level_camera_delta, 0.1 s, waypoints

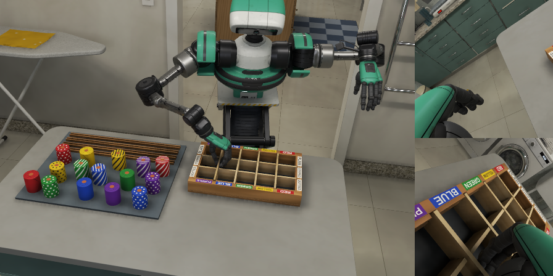R 68 1002 1351, -2 99 -14, 100 3 4, 1, tips 15 39 124, 21 56 125, 4 53 125, -13 50 121, -28 52 109. L 576 764 1430, 0 100 0, 0 0 100, 96, tips 15 12 123, 21 -106 124, 4 -106 125, -13 -107 122, -28 -104 102. Base. Camera 1057, 1 55 83, 100 -2 0

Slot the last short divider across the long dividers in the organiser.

R500507500500500500499t497516494i500491496m500495498r501499499l501500500 L500500499 B500500500
